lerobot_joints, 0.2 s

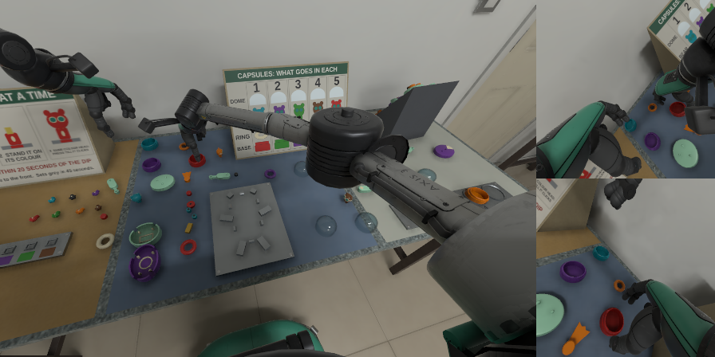R joints 85 -2 -90 45 -123 52 -137, 669 77 55, 0 0 -100, 97 26 0, 66, tips 15 6 125, 24 87 126, 6 87 125, -10 40 66, -22 39 59. L joints 95 49 -82 82 78 -59 15, 645 224 192, 1 1 -100, -94 34 -1, 64, tips 15 -7 124, 24 -86 126, 6 -86 125, -10 -40 66, -21 -39 60. Torso joints 244. Base. Head -14 42. Camera 135 -20 493, 63 -18 -76, -24 -97 3
{"right_j1.pos": 85.3, "right_j2.pos": -1.6, "right_j3.pos": -90.4, "right_j4.pos": 45.1, "right_j5.pos": -122.8, "right_j6.pos": 51.6, "right_j7.pos": -137.2, "right_grip.pos": 68, "right_thumb_x.pos": 15.2, "right_thumb_y.pos": 6.4, "right_thumb_z.pos": 124.7, "right_index_x.pos": 23.9, "right_index_y.pos": 87.2, "right_index_z.pos": 125.7, "right_middle_x.pos": 6.4, "right_middle_y.pos": 87.0, "right_middle_z.pos": 125.3, "right_ring_x.pos": -10.0, "right_ring_y.pos": 40.0, "right_ring_z.pos": 66.0, "right_little_x.pos": -21.6, "right_little_y.pos": 38.8, "right_little_z.pos": 59.3, "left_j1.pos": 94.6, "left_j2.pos": 49.3, "left_j3.pos": -82.2, "left_j4.pos": 82.2, "left_j5.pos": 78.1, "left_j6.pos": -59.3, "left_j7.pos": 14.8, "left_grip.pos": 67, "left_thumb_x.pos": 14.6, "left_thumb_y.pos": -7.2, "left_thumb_z.pos": 124.4, "left_index_x.pos": 24.1, "left_index_y.pos": -86.1, "left_index_z.pos": 125.6, "left_middle_x.pos": 6.0, "left_middle_y.pos": -86.4, "left_middle_z.pos": 125.1, "left_ring_x.pos": -9.6, "left_ring_y.pos": -40.3, "left_ring_z.pos": 66.4, "left_little_x.pos": -21.2, "left_little_y.pos": -39.4, "left_little_z.pos": 59.8, "t1.pos": 243.6, "forward.pos": 0.0, "left.pos": 0.0, "turn_left.pos": 0.0, "pan.pos": -14.0, "tilt.pos": 42.1}

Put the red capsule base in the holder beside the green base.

{"right_j1.pos": 83.2, "right_j2.pos": -2.5, "right_j3.pos": -91.5, "right_j4.pos": 43.1, "right_j5.pos": -123.8, "right_j6.pos": 49.1, "right_j7.pos": -136.8, "right_grip.pos": 69, "right_thumb_x.pos": 15.4, "right_thumb_y.pos": 6.7, "right_thumb_z.pos": 124.7, "right_index_x.pos": 23.9, "right_index_y.pos": 86.5, "right_index_z.pos": 125.7, "right_middle_x.pos": 6.4, "right_middle_y.pos": 86.5, "right_middle_z.pos": 125.2, "right_ring_x.pos": -10.0, "right_ring_y.pos": 40.0, "right_ring_z.pos": 66.2, "right_little_x.pos": -21.1, "right_little_y.pos": 39.0, "right_little_z.pos": 59.2, "left_j1.pos": 94.6, "left_j2.pos": 49.3, "left_j3.pos": -82.2, "left_j4.pos": 82.2, "left_j5.pos": 78.1, "left_j6.pos": -59.3, "left_j7.pos": 14.8, "left_grip.pos": 67, "left_thumb_x.pos": 14.6, "left_thumb_y.pos": -7.2, "left_thumb_z.pos": 124.4, "left_index_x.pos": 24.1, "left_index_y.pos": -85.8, "left_index_z.pos": 125.6, "left_middle_x.pos": 5.9, "left_middle_y.pos": -86.9, "left_middle_z.pos": 125.0, "left_ring_x.pos": -9.6, "left_ring_y.pos": -40.4, "left_ring_z.pos": 66.5, "left_little_x.pos": -21.5, "left_little_y.pos": -39.9, "left_little_z.pos": 59.0, "t1.pos": 243.7, "forward.pos": 0.0, "left.pos": 0.1, "turn_left.pos": 0.0, "pan.pos": -14.0, "tilt.pos": 42.1}
